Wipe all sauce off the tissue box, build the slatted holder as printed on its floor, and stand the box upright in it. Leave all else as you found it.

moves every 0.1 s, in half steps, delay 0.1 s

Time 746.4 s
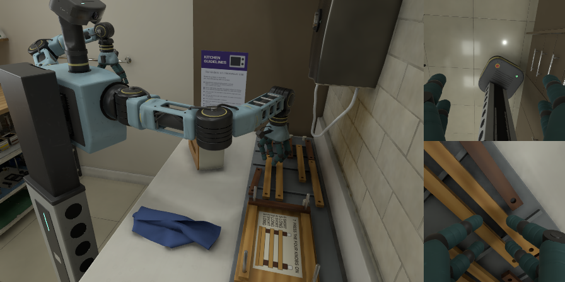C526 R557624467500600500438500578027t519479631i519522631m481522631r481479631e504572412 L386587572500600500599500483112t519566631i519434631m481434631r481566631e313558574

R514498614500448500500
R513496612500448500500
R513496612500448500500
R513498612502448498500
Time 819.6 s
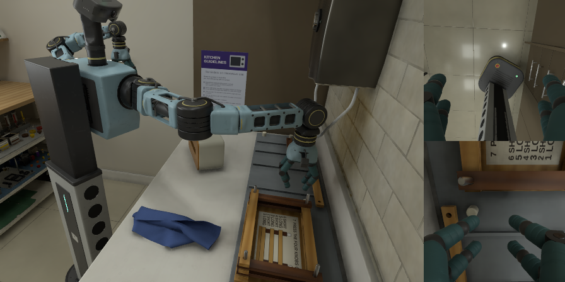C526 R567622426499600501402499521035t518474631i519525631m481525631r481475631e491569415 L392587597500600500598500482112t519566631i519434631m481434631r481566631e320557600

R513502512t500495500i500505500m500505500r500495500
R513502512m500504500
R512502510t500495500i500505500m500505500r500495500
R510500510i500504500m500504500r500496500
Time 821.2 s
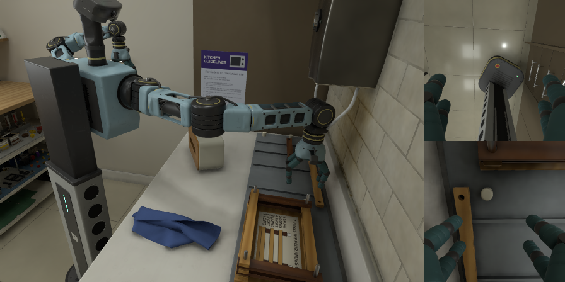C526 R575624433499600500402499521077t518453631i519546631m481546631r481454632e499570423 L392587597500600500598500482112t519566631i519434631m481434631r481566631e320557600

R506500507t500494500i500505500m500505500r500494500
R506500507i500504500m500504500
R506500507t500495500i500506500m500506500r500494500
R508500507
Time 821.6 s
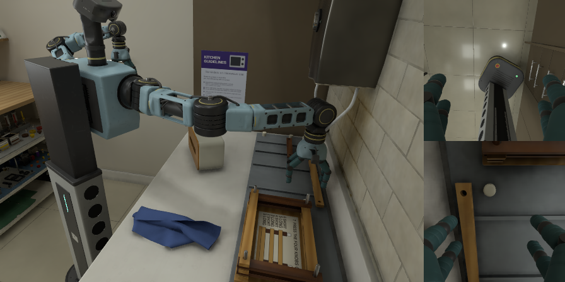C526 R577624434499600500402499521088t518447632i519552631m481552631r481448632e501570425 L392587597500600500598500482112t519566631i519434631m481434631r481566631e320557600

R508498507t500495500i500506500m500506500r500495500
R508498507
R506500507
R503500505
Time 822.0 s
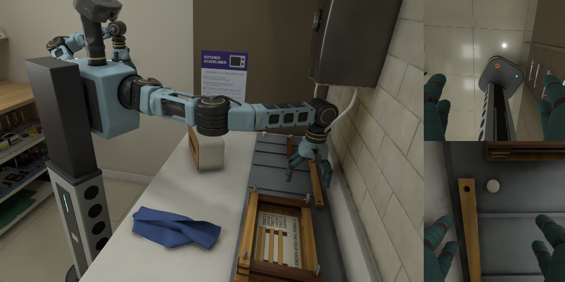C526 R578624435499600500402499521100t518442631i519558631m481558631r481443632e502571426 L392587597500600500598500482112t519566631i519434631m481434631r481566631e320557600

hold
hold
hold
R503504522
R510512547500502498500
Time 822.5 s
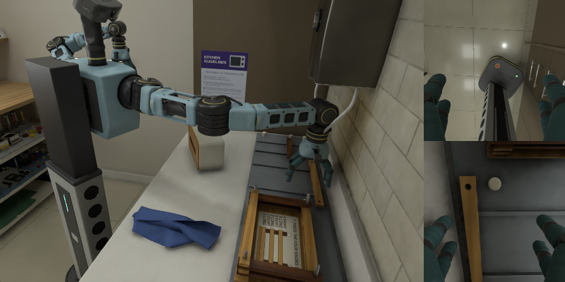C526 R579625436499600500402499521101t518442631i519559631m481559631r481442632e503571427 L392587597500600500598500482112t519566631i519434631m481434631r481566631e320557600

R517518570
R519522580
R517526570
R512528553
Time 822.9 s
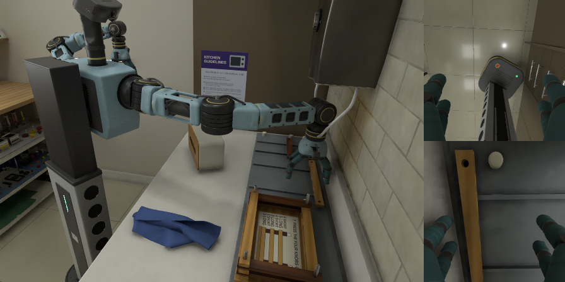C526 R581627445500600500402500522101t518442631i519559631m481559631r481442632e506572431 L392587597500600500598500482112t519566631i519434631m481434631r481566631e320557600

R506532529
R501534514r500499500
R499528504t500507501i500489502m500489502r500510502
R498518502t500502500i500498500m500498500r500502500
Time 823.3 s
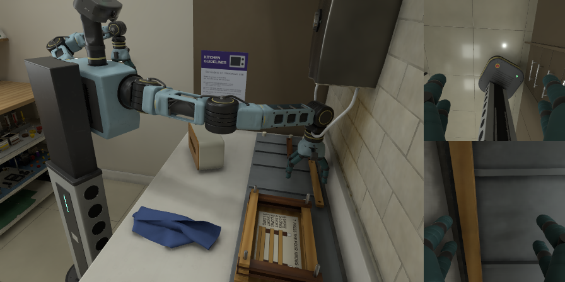C526 R583633451500600500402500522101t518442631i519559631m481559631r481442632e508573435 L392587597500600500598500482112t519566631i519434631m481434631r481566631e320557600

Rt500509501i500485502m500485502r500515502
Rt500498499i500503499m500503499r500496499
Rr500496498
Rt500497499i500506498m500506498
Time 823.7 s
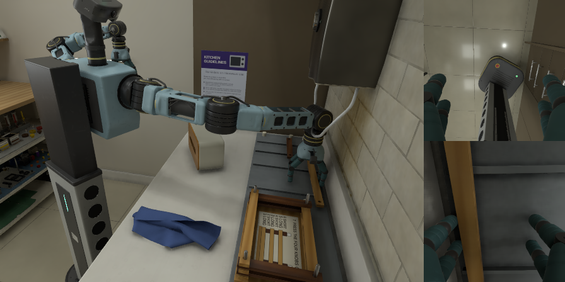C526 R583635452500600500402500522085t518448632i519549633m481549633r481451633e509574436 L392587597500600500598500482112t519566631i519434631m481434631r481566631e320557600

Rt500505500i500494500m500494500r500505500
Rt500502500i500499500m500499500r500501500
Rt500508501i500489501m500489501r500513501
Rt500499499i500502499m500502499r500498499
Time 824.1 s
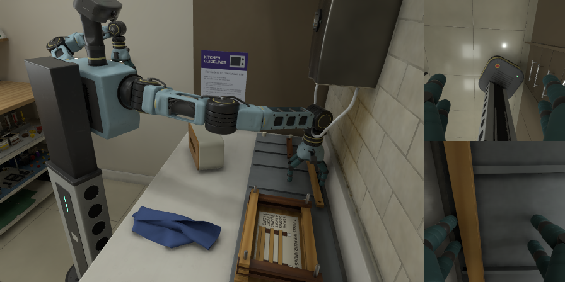C526 R583635452500600500402500522087t518448631i519551632m481551632r481448632e509574436 L392587597500600500598500482112t519566631i519434631m481434631r481566631e320557600

R498498498500498500500t500505500i500494500m500494500r500506500
Rt500501499i500500499m500500499r500499499
R498498498500496500500t500508500i500489500m500489500r500512500
R498498498500494498500t500502500i500498499m500498499r500502499
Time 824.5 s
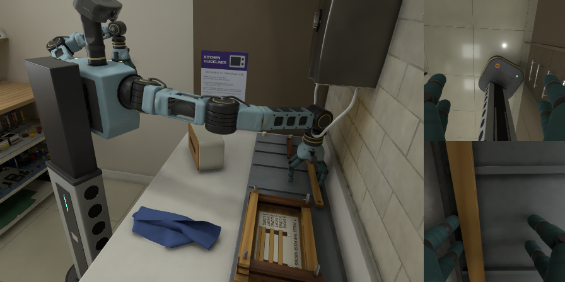C526 R583635452500600500402500521079t518452631i519547632m481547632r481452632e509574436 L392587597500600500598500482112t519566631i519434631m481434631r481566631e320557600

Rt500508500i500490500m500490500r500510500
R498496498500494500500t500501500i500500499m500500499r500500499
R498496498500494500500i500501500m500501500r500499500
Rt500501500i500499500m500499500r500501500
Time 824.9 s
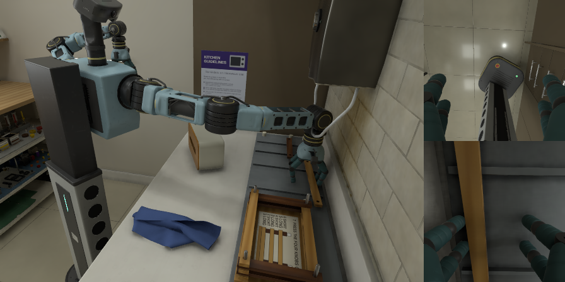C526 R583635451500600500402500519066t518458631i519540631m481540631r481460631e508574435 L392587597500600500598500482112t519566631i519434631m481434631r481566631e320557600

R498498500500494500500i500499500m500499500r500501500
Rt500505500i500496500m500496500r500504500
R498498498500494500500t500506499i500490499m500490499r500510499
Rt500504500i500496500m500496500r500504500
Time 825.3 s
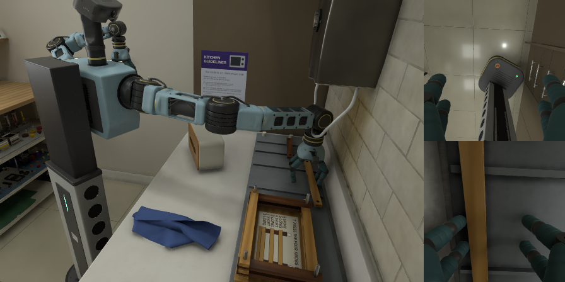C526 R584635451500600500401500516065t518459631i519540631m481540631r481460631e509574436 L392587597500600500598500482112t519566631i519434631m481434631r481566631e320557600

R498498498500494500500t500507499i500490499m500490499r500510499
R498498498500494500500t500516498i500478496m500478496r500522496
R498498498500494500500t500504500i500495500m500495500r500505500
R498498498500494498500t500509499i500487497m500487497r500513497
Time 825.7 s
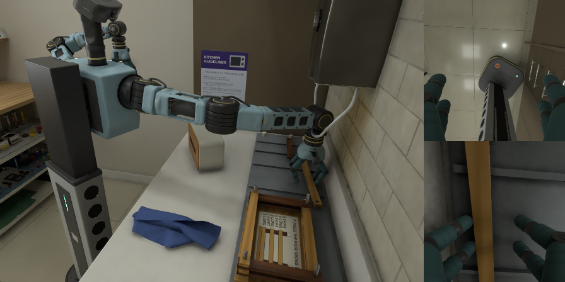C526 R584635451500600500401500513042t518470630i519528630m481528630r481472630e509574436 L392587597500600500598500482112t519566631i519434631m481434631r481566631e320557600

Rt500496502i500508502m500508502r500493502
R498498498500494500500t500500501i500505501m500505501r500496501
Rm500506502r500494502
R498498500502494500500i500501501m500501501r500499501
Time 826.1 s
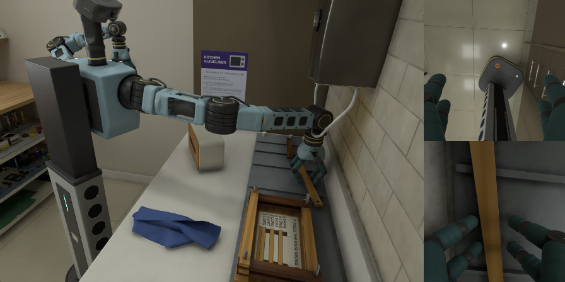C526 R584635451500600500400500510037t518472631i519526630m481526630r481475630e509574436 L392587597500600500598500482112t519566631i519434631m481434631r481566631e320557600

R498498500t500506498i500490498m500490498r500509498
R498498498500494500500t500505500i500496500m500495500r500505500
R498496498500494500500t500503500i500495499m500495499r500505499
Rt500510498i500486496m500486496r500514496
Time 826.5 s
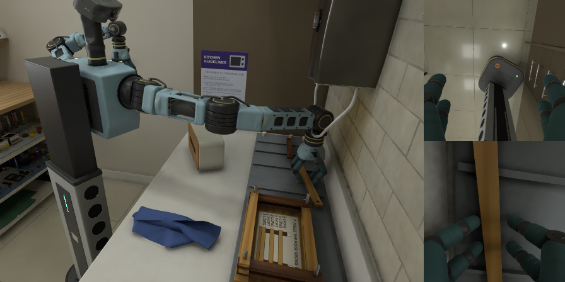C526 R584635451500600500400500507029t518477630i519522630m481522630r481478630e509574436 L392587597500600500598500482112t519566631i519434631m481434631r481566631e320557600

R498498498500494500500t500501500i500498500m500498500r500502500
R498498498t500510497i500486495m500485495r500514495
Rt500516493i500477489m500474488r500526488
Rt500518492i500475487m500472486r500528486
